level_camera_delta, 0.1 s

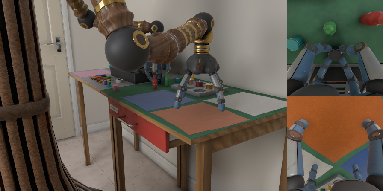R 211 275 936, 0 100 0, -49 0 87, 195, tips 0 -110 179, 109 0 179, 0 109 179, -109 0 179. L 70 285 1422, 0 100 0, -27 0 -96, 37, tips 0 29 178, 28 0 178, 0 -28 179, -29 0 179. Base. Camera 1134, -1 26 97, 100 3 0

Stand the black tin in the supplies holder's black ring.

R500500500 L500498500500500500485t500494498i491500496m500509496r509500496
